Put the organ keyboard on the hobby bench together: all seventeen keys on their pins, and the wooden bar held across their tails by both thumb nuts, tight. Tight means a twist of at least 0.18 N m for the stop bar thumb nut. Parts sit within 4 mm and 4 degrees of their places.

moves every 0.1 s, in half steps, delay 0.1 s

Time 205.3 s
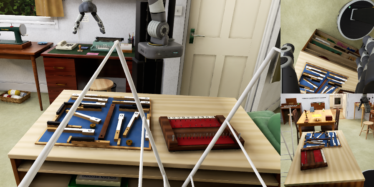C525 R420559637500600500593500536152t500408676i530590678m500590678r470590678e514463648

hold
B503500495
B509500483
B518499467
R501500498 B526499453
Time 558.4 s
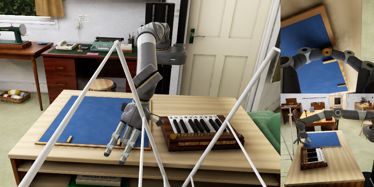C525 R496633437479598504460495408018t500478658i530625657m500519660r470625657e515545532

Rt500500499m500497499
Rt500503497i500495504m500492495r500496504
Rt500507495i500493506m500487492r500493506
R500498500t500508495i500493506m500486492r500493506
R500494500t500510495i500492506m500485493r500492506
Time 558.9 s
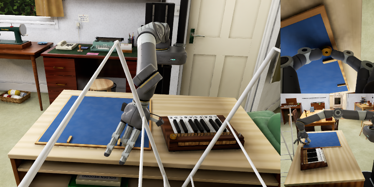C525 R496633437479598504460495408017t500477658i530621660m500518660r470621660e515545532

R500486500i500492506r500492506
R500476500i500492506r500492506
R500470500i500492505r500492505
R500468500i500492505r500492505
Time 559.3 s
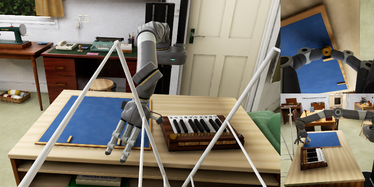C525 R496630437479598504460495408017t500477659i530612667m500518660r470612667e515544532

R499470502
R500474500i500493504r500493504
R500484500
hold
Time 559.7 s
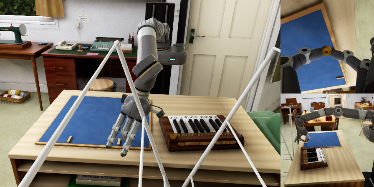C525 R496623437479598503460495408017t500477659i530603673m500518660r470604672e515540532

Ri500497501r500497501
hold
Ri500498501r500497501
Ri500509495r500509495
Rr500509495
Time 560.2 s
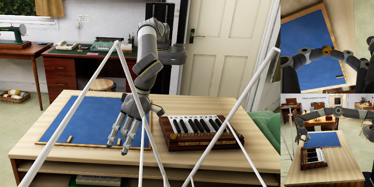C525 R496623437479598504460495408017t500477659i530598675m500518660r470598675e516540532

Ri500509495r500509495
Ri500509494r500509494
Ri500509494r500509494
Ri500508494r500508494
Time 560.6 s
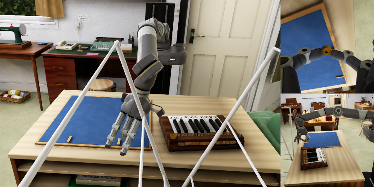C525 R496623437479598504460495408017t500477659i530610668m500518660r470610668e516540532

Ri500508494r500508494
Ri500508494r500508494
hold
hold
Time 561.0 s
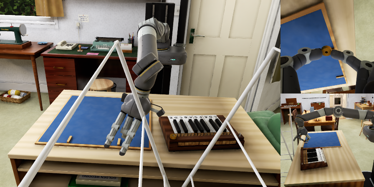C525 R496623437479598504460495408017t500477659i530620661m500518660r470620661e516540532

R500490500i500505496r500505495
R501480503
R506468507500496500500e489468510
R511462514500490500500e479448517
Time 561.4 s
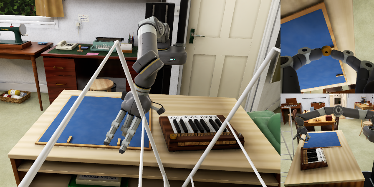C525 R496620438479598504461495408017t500477659i530625656m500518660r470625656e516539533

R522472525500482500500r500501500
R532488536500474500500
R538496543500470500500
R544496553500464500500
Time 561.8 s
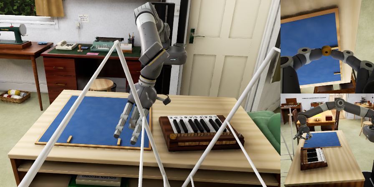C525 R502615444478598500476494403017t500477659i530626656m500518660r470627655e510524538

R554498561501458498500
R560500566501454498500
R569500572503446499500e483438547
R578500576503438499500e485444548
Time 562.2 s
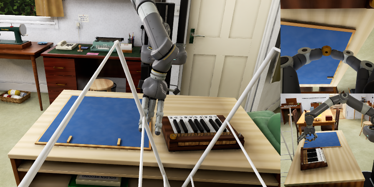C525 R514615457480598492510494401017t500477659i530626656m500518660r470626656e506507548

R581500573501436498500e489450543
R580500566500436500500e493460536
R580500557502434501500
R577502548503434499500
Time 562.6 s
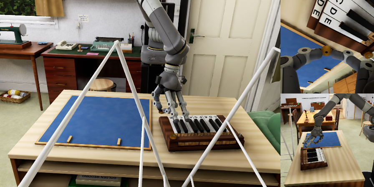C525 R532615472485597483557494418017t500477659i530626656m500518660r470626656e504496558

R578500537501436498500
R576500525501436498500
R578500513503436499500
R578502502501436498500e493522482
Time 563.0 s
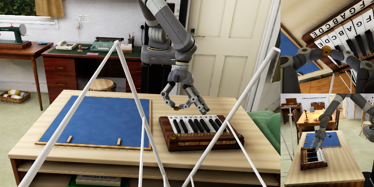C525 R550615479495598478590495456017t500477659i530626656m500518660r470626656e504492561

R577500490500436500500e494530475
R573500480500436500500
R575500470501434498500
R575500459499434497500
